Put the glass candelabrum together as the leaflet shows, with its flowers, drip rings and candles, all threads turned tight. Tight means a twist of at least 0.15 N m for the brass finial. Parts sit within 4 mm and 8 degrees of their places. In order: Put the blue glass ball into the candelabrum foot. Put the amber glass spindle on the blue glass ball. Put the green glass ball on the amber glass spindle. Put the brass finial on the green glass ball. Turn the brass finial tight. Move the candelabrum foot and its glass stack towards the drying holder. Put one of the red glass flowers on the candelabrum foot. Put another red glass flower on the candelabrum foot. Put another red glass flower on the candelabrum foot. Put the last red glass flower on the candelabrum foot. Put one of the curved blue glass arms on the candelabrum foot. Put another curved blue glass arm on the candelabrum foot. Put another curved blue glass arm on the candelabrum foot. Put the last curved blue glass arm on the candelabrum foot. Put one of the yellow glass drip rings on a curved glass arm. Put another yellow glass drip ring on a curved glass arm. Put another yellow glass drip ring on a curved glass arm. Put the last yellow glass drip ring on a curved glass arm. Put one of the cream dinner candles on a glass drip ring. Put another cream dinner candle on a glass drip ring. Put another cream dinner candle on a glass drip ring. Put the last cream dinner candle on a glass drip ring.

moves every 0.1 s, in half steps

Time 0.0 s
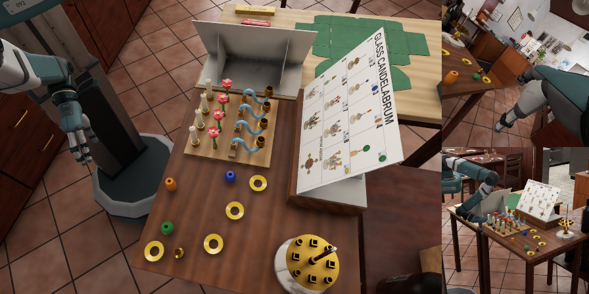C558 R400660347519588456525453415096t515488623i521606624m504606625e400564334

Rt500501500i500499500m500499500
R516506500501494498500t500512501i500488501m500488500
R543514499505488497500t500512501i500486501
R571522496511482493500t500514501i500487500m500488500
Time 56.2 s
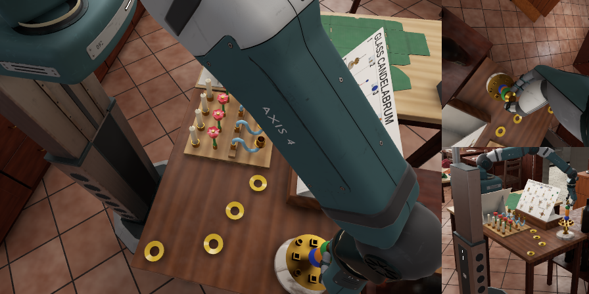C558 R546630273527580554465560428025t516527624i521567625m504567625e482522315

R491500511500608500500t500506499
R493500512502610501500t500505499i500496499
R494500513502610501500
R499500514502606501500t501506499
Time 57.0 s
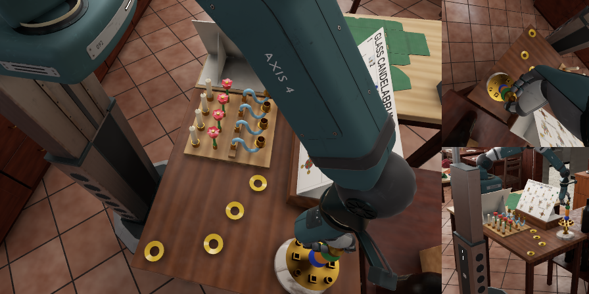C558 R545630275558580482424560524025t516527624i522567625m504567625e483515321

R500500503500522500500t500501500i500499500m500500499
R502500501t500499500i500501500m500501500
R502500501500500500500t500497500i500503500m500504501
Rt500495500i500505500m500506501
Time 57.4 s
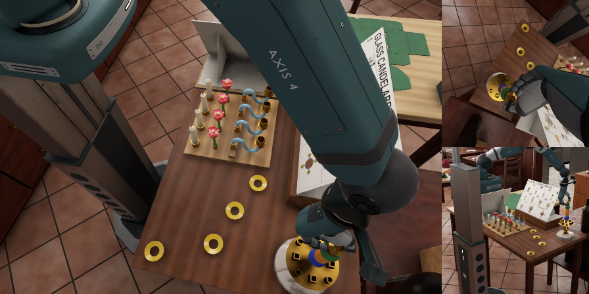C558 R545630275555580476427560532029t516525624i522569625m504568625e483515321

Rt500494500i500507500m500507500
Ri500505500
R498500496
Rt499499500
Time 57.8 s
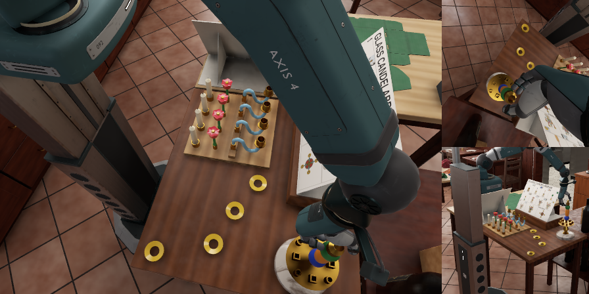C558 R545630275555580476427560532041t516519624i522575625m504575625e483515321

hold
hold
hold
R498500499500480500500
R498500496500456500500
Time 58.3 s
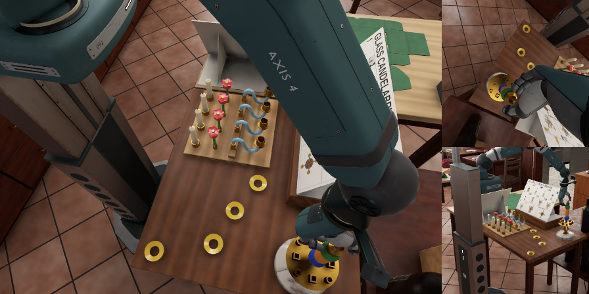C558 R545631274557580479425560527041t515519624i522575625m504575625e483515321

R499498492500434500500
R500498490500418500500
R500500487500404500500
R502502488500394500500
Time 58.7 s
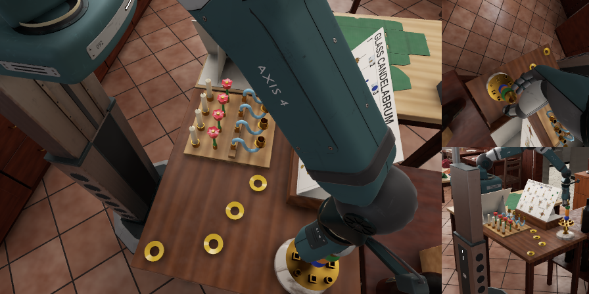C558 R545630274558580514422560481041t515519624i522575625m504575625e482516318

R506500489500390500500
R508500491500388500500
R511500493500390500500
R512500495498390499500
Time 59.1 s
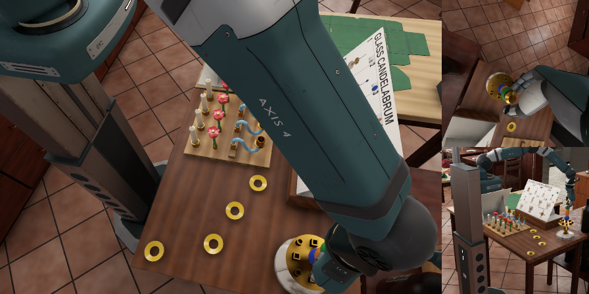C558 R546630273529580553461560430041t515519624i522575625m504575625e482523315

R513500497498390499500
R511500499500388500500
R513500503500390500500
R512500505500390500500
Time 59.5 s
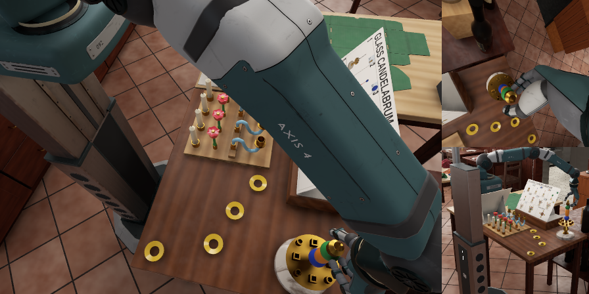C558 R547630273481580557525560424041t515519624i522575625m504575625e484532314

R511500506500390500500
R509500508500390500500
R507500511500390500500
R505500512500388500500
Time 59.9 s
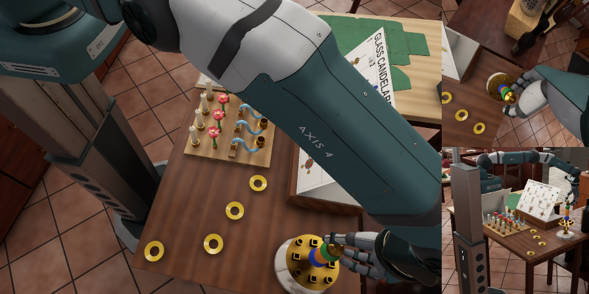C558 R547630273445580525573560467041t515519624i522575625m504575625e487540316

R501500514500390500500
R500500513500390500500
R497500513500390500500
R495500512500390500500
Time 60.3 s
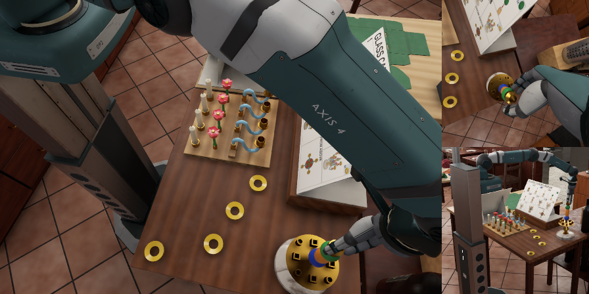C558 R547631274445580476573560531041t515519624i522575625m504575625e489537320

R493498512500390500500
R490498510500390500500
R488500505500390500500
R487500503502390501500
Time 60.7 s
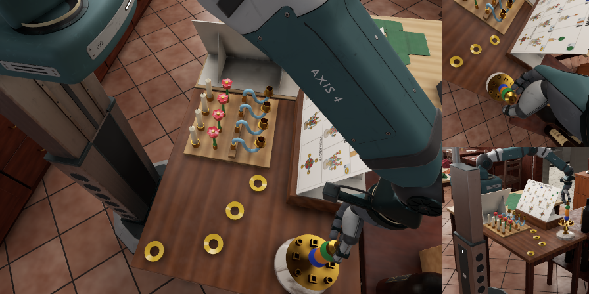C558 R547630275480580443527560575041t515519624i522575625m504575625e489526323

R487500503502390501500
R487498500500394500500
R490498497500404500500
R491500495500420500500
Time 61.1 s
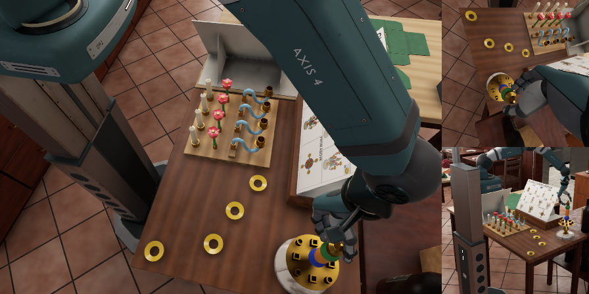C558 R546630275526580445466560572041t515519624i522575625m504575625e486518323

R494502498500440500500
R497500497500460500500t500507500i500495500m500494500
R498498499500480500500t500502500i500499500m501500500
Rt501506499i499497500m500499500
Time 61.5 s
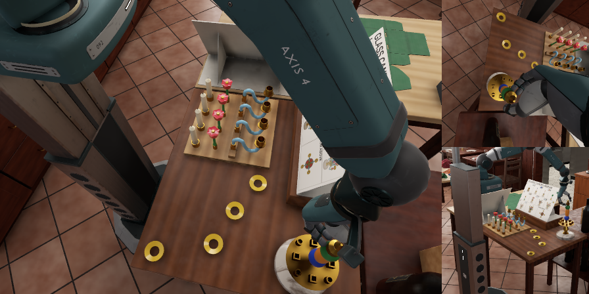C558 R546630275542580456445561557035t515522625i522572625m504572625e485516322

Rt500505500i500496500m500495500
R500502500502500501500t500504500m500495500
Rt500503500i500496500m500495500
R500500500500500500500t500499500i500501500m500495500
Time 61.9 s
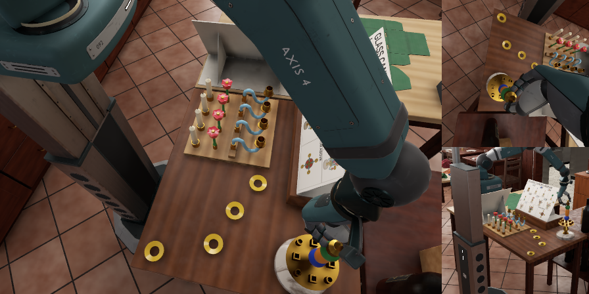C558 R546631275542580457444560557028t515526624i521569625m504567625e485516322

Rt500503500i500499500m500499500
Rt500507498i500496499
R500500497
R498500499500504500500t500505499m500499499
R500500500500520500500t501505499i500495499
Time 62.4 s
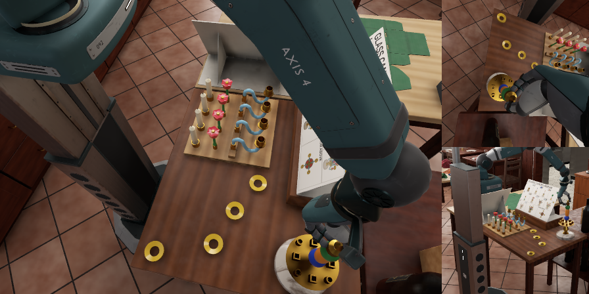C558 R546630275541580456445560558026t515527624i521569625m504567625e485516322

R503500503500542500500t501506499m500498499
R507500504500566500500t502506499
R510500503500584500500
R512500502498598499500t503506499
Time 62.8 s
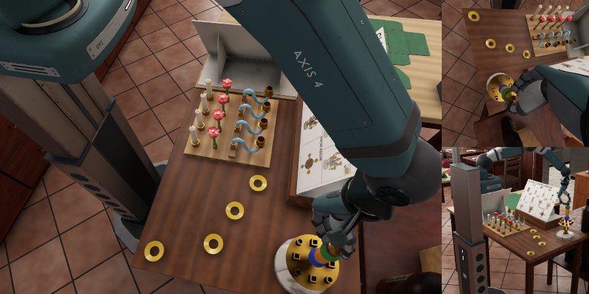C558 R546631275517580443476560576025t514528624i522568625m504567625e487520323

R513500500498606499500
R514500499500610500500i499495499
R514500496500610500500t502506499m500497499
R511500493498610499500
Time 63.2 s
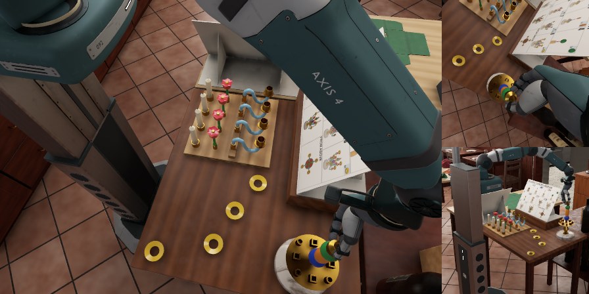C558 R547631275470580448538560570025t515528624i522568625m504567625e489529322

R509500492498610499500t502507498
R506500489498610499500
R505500488498610499500
R503500487498610499500t503508498
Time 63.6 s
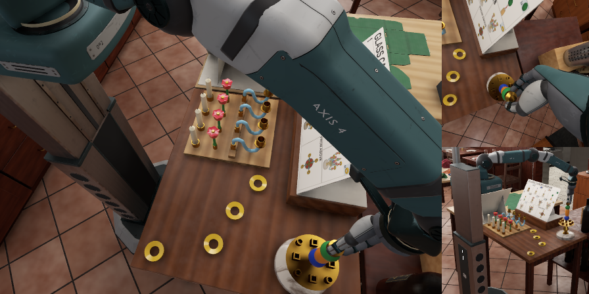C558 R547631274441580486577560519025t514528624i521568625m504567625e488539319

R500498487500610500500i499495499
R497498487500610500500
R495500488498610499500
R492498491498610499500i500494499
